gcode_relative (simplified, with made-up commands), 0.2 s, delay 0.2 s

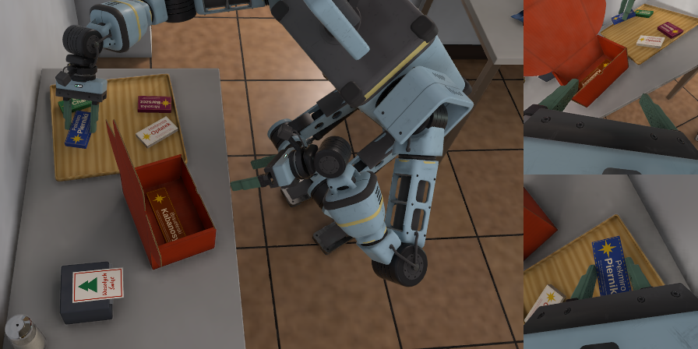R 765 -210 65, 33 46 -82, 81 -59 -1, 51. L 503 151 151, 64 -52 -57, -77 -48 -42, 110. Base. Camera 958 743 1221, -37 -44 -82, -85 51 11

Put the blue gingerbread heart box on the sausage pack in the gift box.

T1 G91 G1 X-27.0 Y32.1 Z16.0 A0.2 B0.0 C6.9 S47.3
